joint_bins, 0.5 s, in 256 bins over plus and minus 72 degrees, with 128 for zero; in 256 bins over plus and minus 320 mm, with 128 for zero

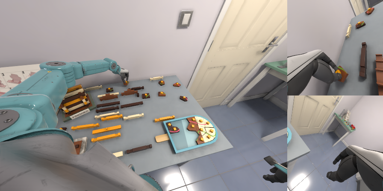R joints 106 71 -124 134 36 -78 109, 420 -340 94, 0 0 -100, 84 -55 0, 18, tips 16 24 125, 15 70 125, 7 44 74. L joints 79 60 -89 59 86 -35 6, 606 509 57, 0 0 -100, -100 -6 0, 2, tips 15 -35 124, 16 -60 125, 7 -44 70. Torso joints 295. Base. Head 32 46. Camera 141 43 551, 59 37 -72, 53 -85 0

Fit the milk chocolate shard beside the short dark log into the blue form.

128 128 128 128 128 128 128 47 128 128 128 128 128 128 128 128 128 137 138 129 176 98 111 167 0 128 128 128 128 128 128 128 128 128 128 128 128 128 128 128
